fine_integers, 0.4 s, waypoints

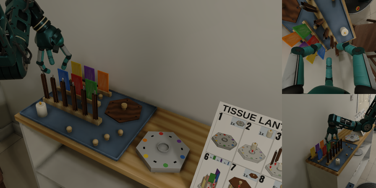R 268 374 217, 5 8 -100, -89 46 -1, 49, tips 0 -33 153, 28 16 153, -28 16 153. Base. Camera 148 -474 668, 43 70 -57, 87 -48 8
26825,37355,21664,-15925,26102,678,4945,0,-3346,15254,2839,1639,15280,-2844,1642,15279,0,0,0

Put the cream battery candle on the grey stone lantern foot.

19074,36017,8374,-13115,28602,38,4990,0,-3344,15259,2844,1700,15288,-2847,1702,15287,-2,0,0
